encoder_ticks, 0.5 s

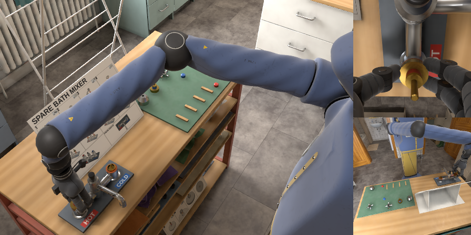R joints 100 -13 -107 65 -77 17 -4, 780 315 77, -1 0 -100, -99 13 0, 30, tips 0 -26 176, 15 25 177, -15 26 177. Torso joints 688. Base. Camera 175 694 1192, 33 -58 -74, -88 -48 -1
3188,1898,831,2784,1174,2243,2005,30,0,-26,176,15,25,177,-15,26,177,688,0,0,2048

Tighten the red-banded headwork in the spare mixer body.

3200,1895,814,2790,1190,2260,2010,29,0,-28,176,15,26,177,-15,27,177,688,0,0,2048
